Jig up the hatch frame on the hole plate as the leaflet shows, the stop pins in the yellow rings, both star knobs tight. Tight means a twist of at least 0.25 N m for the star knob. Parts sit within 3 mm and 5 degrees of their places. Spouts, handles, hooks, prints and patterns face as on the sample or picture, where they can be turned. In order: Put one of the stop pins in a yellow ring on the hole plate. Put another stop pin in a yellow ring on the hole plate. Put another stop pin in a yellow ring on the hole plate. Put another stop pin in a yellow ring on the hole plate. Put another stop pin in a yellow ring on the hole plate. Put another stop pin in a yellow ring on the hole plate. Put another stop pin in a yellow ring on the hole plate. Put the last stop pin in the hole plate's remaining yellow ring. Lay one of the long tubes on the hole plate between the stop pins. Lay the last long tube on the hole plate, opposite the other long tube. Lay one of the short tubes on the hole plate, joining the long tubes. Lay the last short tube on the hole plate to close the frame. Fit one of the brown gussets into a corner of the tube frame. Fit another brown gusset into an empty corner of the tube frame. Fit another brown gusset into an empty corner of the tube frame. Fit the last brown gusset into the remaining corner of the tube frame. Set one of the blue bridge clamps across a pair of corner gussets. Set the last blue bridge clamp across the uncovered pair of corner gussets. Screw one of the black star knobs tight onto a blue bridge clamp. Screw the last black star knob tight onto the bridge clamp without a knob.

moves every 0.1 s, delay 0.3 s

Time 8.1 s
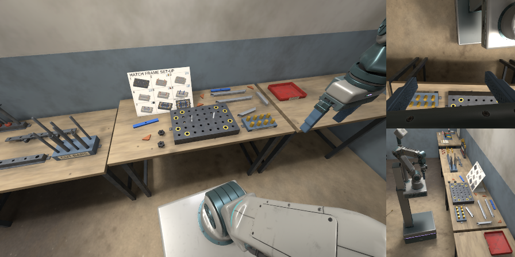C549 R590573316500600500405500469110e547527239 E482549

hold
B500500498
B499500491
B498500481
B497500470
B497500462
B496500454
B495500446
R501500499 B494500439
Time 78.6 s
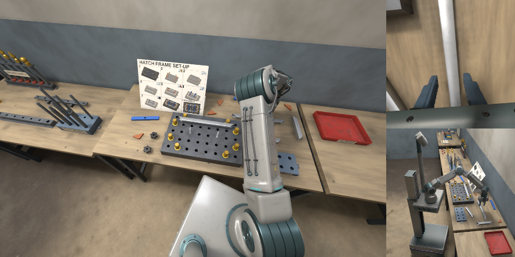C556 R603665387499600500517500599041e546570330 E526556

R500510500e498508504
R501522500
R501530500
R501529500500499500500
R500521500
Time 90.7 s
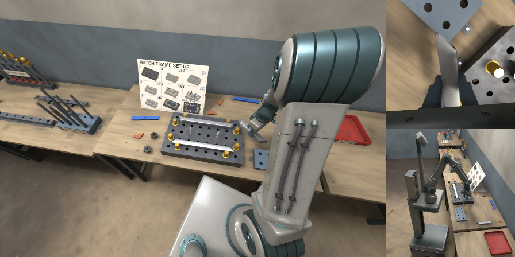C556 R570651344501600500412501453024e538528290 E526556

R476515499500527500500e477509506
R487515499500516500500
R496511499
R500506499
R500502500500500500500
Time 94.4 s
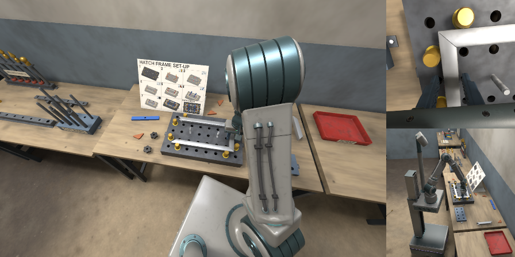C556 R553660344500600500401500517036e528533294 E526556

R569499512e533513525
R569501513500500500505e535516525
R569503513e537519525
R569505513e539522524
R569506513e540524523
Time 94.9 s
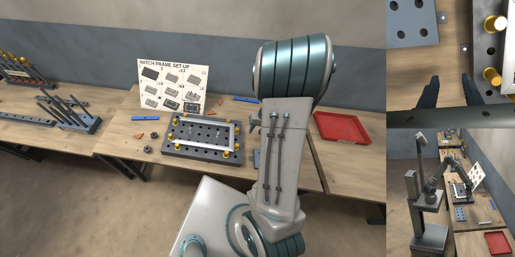C556 R587655350500600500401500517040e544537305 E526556

R569507513e542527521
R569508512e544530519
R568510512e546533516
R567512512e547537513
R563514512e546540510
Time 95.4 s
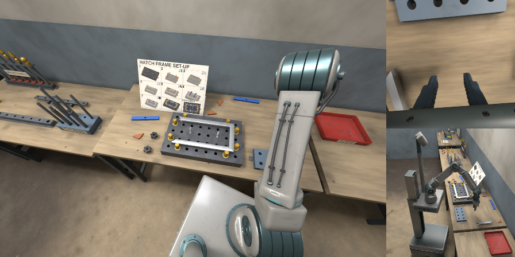C556 R627659357500600499401500517041e566551316 E526556

R550515510501499500500
R533514506
R516508503
hold
R499500501
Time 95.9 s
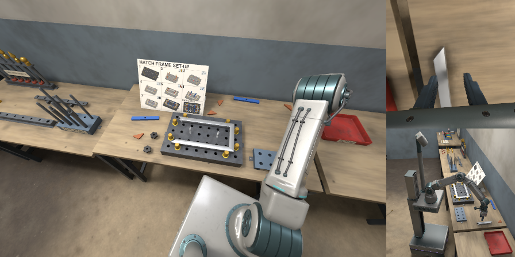C556 R654665362499600500401499516041e587569321 E526556

hold
hold
hold
R500509505
R501518510
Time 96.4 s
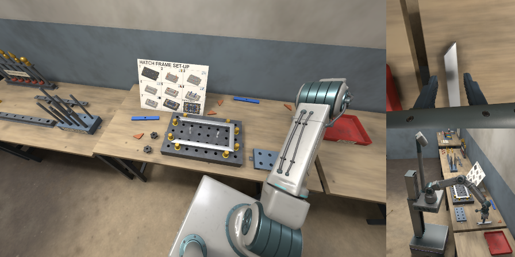C556 R657667362500600500401500516041e589570321 E526556

R501527512
R501527510
R499521506
R499513503
R500506501
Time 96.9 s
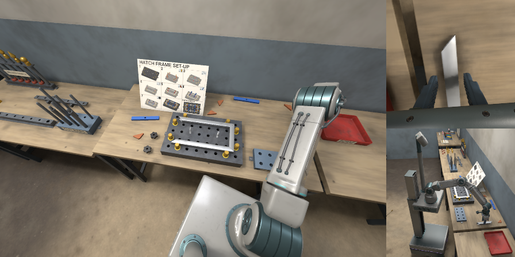C556 R657677367499600500401500516041e591578323 E526556

hold
hold
R500499500500500499460
hold
hold
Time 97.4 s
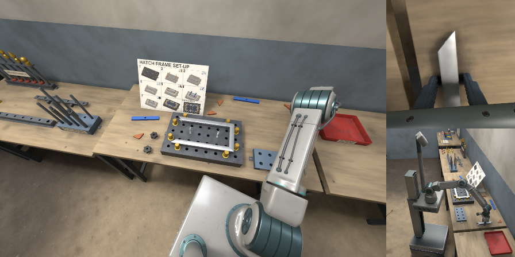C556 R657680367500600500401500516041e592580324 E526556

hold
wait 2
R488492499
R474485498
R456479497e464466501
R443479496e455463500
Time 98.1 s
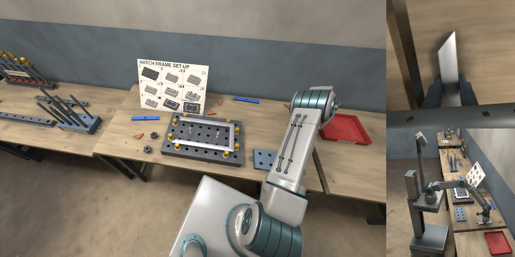C556 R655679367500600500401500516024e590579324 E526556

R436479496e452462496
R435480495e453464492
R435482495e455468489
R435483495e456471486
R434483495e457473484
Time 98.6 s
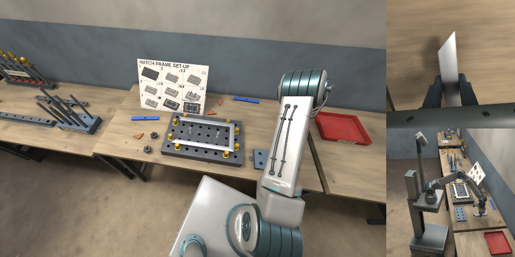C556 R627669365501600501401501516024e568560322 E526556

R435484496500500501500e459475482
R434485496e460479481
R434486496
R434486496
R435486495
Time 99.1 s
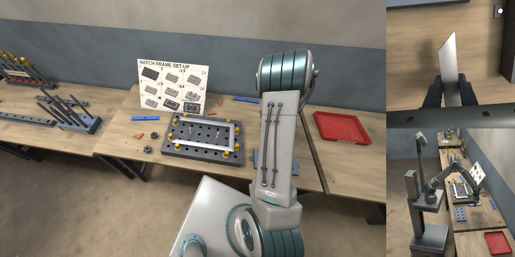C556 R593660363500600501401500516024e545546314 E526556

R435487496
R434488496e466490477
R434489496e466493478
R434489495
R434490496
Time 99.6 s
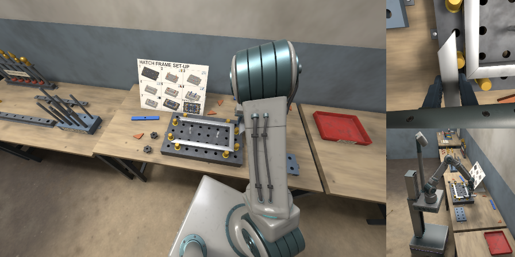C556 R554653361500600500401500516024e527538301 E526556

R434491496
R434492496
R434493496e472504483
R434496496
R433498496
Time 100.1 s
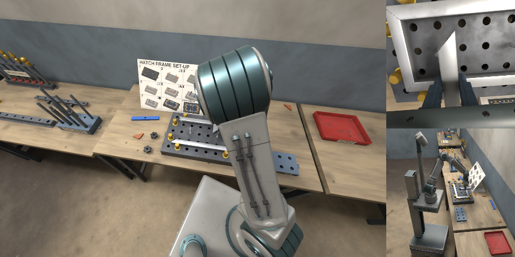C556 R519649359500600500401500516024e512536290 E526556

R433502496
R436506496
R447513497
R462517498500501500500e478518500
R480516499e485514502
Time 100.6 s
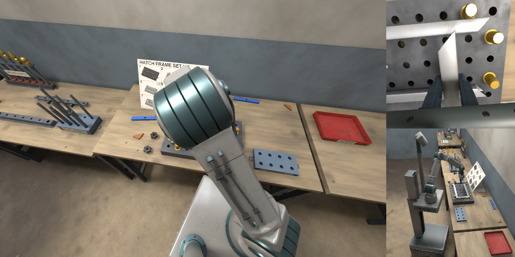C556 R485650356500600500401500516024e498541284 E526556

R492511499e493508502
R500506500e498503502
hold
hold
hold
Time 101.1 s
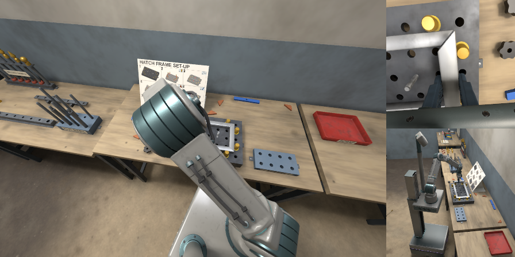C556 R477656356500600500402500517024e491547284 E526556

hold
hold
hold
R500499499
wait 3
R500503500
R500508500
R500510500
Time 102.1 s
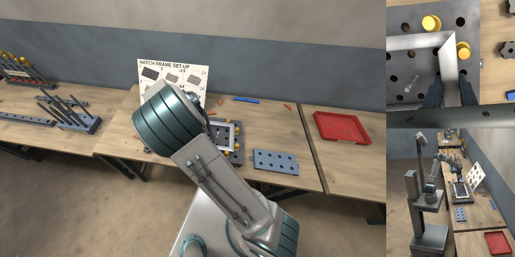C556 R477656356500600500401500517024e491547284 E526556

R500509500
R500506500
R500505500
hold
hold
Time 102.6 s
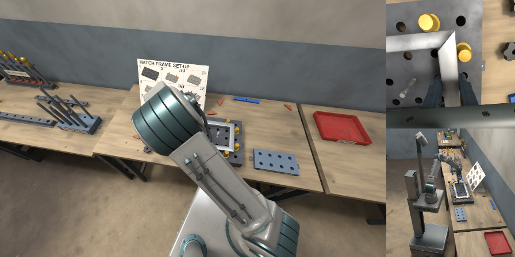C556 R477661356500600500402500517024e490549286 E526556

hold
R501502500
R501506500
R501509499
R500510500
R500509500
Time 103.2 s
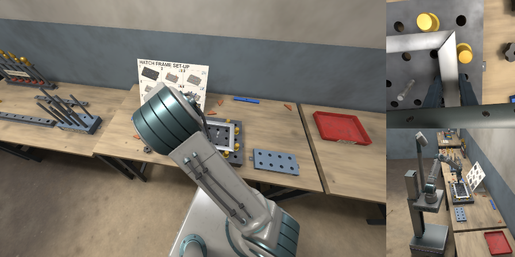C556 R477663356500600500401500517024e489550287 E526556

R500507500
hold
hold
R500500500
hold
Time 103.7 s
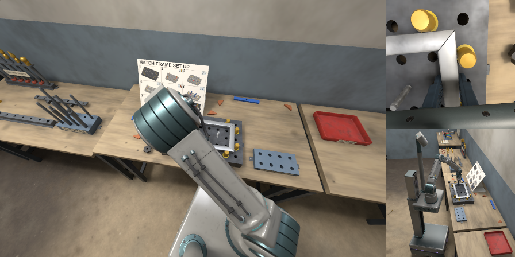C556 R477667356500600500402500517024e489552289 E526556

R500501500500500500512
hold
hold
hold
R500497500
R500485500
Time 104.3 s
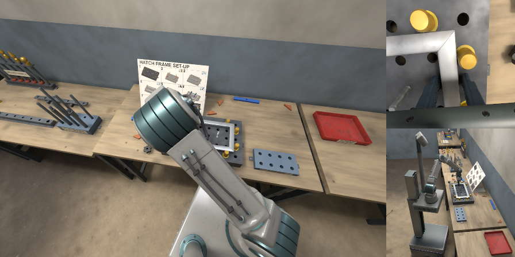C556 R477667356500600500402500517036e488552289 E526556

R495472501500503500500
R476472507500515500500e490501488
R454482513500528500500e476519491
R437496513500534500500e468534496
R432506509500534500509e468541499
R432513502500533500500e470544500
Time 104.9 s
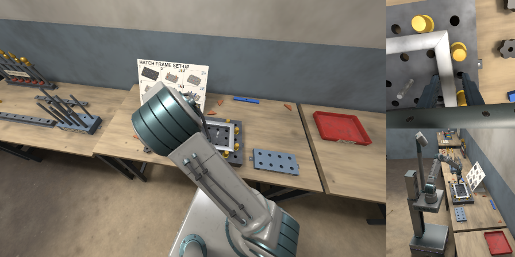C556 R470658358500600500405500531036e484553285 E526556

R433519498501532501500e473545500
R437523493501533501500
R444524490500532501500
R459523490500525501500
R474520493500516501500
